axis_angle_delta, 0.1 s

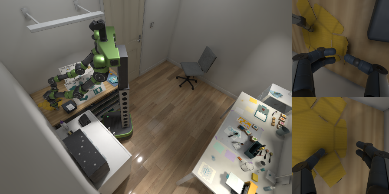R 748 -127 898, 53 -5 -85, 58 -71 40, 79, tips 0 -48 146, 12 48 147, -12 48 147. L 677 50 907, 25 -37 -90, -49 75 -45, 18, tips 0 17 128, 12 -18 130, -12 -18 130. Base. Camera -13 1178 2278, -22 -62 -76, -97 22 10

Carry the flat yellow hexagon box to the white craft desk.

right position: -0.1 0.0 -0.9; rotation: -0.98 -0.10 -0.18 0.6; gripper: 9.0; thumb: 0.0 -1.0 -0.1; index: 0.0 0.1 0.0; middle: 0.0 0.1 0.0
left position: -0.2 0.2 0.2; rotation: -0.92 0.15 -0.36 0.3; gripper: 1.7; thumb: 0.0 -0.1 0.0; index: 0.0 0.0 0.0; middle: 0.0 0.0 0.0
base: 0.0 0.0 0.0
